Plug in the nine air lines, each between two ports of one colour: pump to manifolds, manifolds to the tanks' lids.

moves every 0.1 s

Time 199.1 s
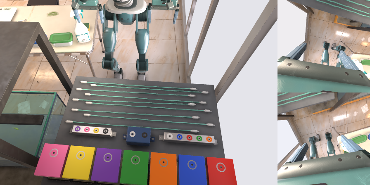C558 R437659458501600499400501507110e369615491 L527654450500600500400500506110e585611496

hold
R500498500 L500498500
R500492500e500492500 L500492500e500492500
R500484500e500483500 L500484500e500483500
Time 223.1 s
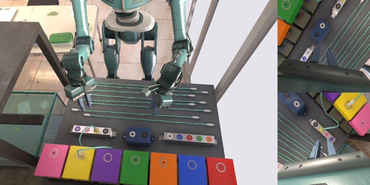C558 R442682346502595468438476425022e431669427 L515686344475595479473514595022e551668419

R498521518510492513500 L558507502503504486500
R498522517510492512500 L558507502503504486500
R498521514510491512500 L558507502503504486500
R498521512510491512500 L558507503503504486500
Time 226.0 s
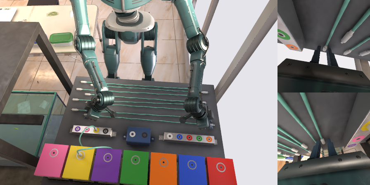C558 R431721356443582505491500400022e434663422 L585721342557582494510500599022e567660418

hold
hold
R500501500500500500478 L500500500500500500478
hold
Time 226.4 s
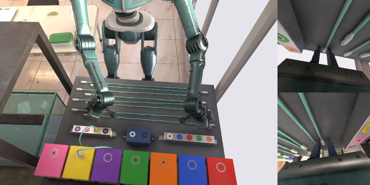C558 R431722356443582505491500400021e434663422 L585722342557582494510500599022e567660418

hold
hold
hold
hold
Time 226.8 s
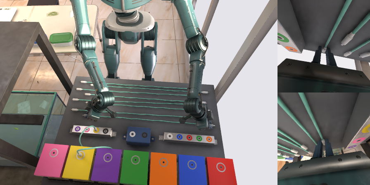C558 R431722356443582505491500400010e434663422 L585722342557582494510500599017e567660418

hold
hold
hold
R501493499498502498500 L499492500499499502500
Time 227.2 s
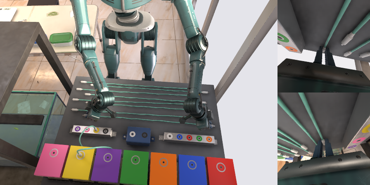C558 R431722356443582505491500400010e434663422 L585722342557582494510501599010e567660418

R502482498495504496500 L496478499498497505500
R504472498493506494500 L492466499497495510500
R505468498491508492500 L487458498496494514500
R506470497490510490500 L483458498495493516500
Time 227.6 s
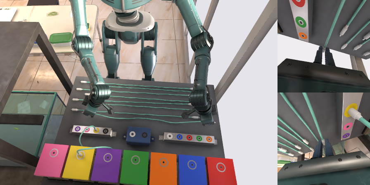C558 R433711355452588501481490402010e430665423 L581707341544589493502507600010e572658419

R506473496489510489500 L479460498494492517500
R505476496489510490500 L473465498494492517500
R505477496489510490500 L468468497495493517500
R504478495489510490500 L460472496495493517500
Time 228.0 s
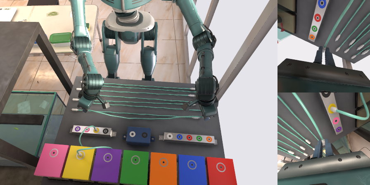C558 R435702354464593493466480408010e427668425 L571694340525596489490514599010e574656418

R503479494489510490500 L453476495495493516500
R501480492489510490500 L447482495495493515500
R500480491489510490500 L444487495495494514500
R499481489489510490500 L443490496495494513500
